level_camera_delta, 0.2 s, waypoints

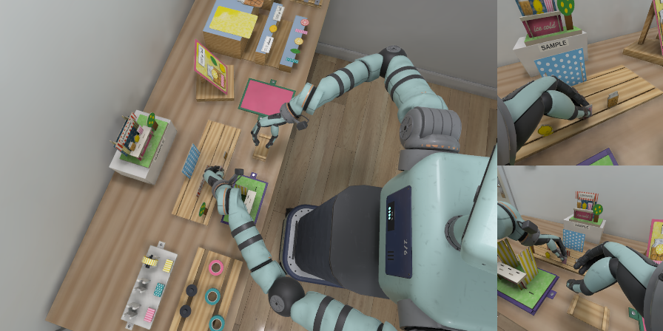R 47 845 323, -19 77 -61, -95 0 30, 21, tips 13 23 104, 18 56 105, 3 56 105. L -99 947 265, 24 81 54, 95 -9 -30, 0, tips 12 -34 106, 18 -46 106, 3 -46 106. Base. Camera 1809, 0 96 28, 100 0 0

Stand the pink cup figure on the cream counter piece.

R499499501500500500499t500500500i500500500 L499480501t501493497i500502499m500501499 B500500500
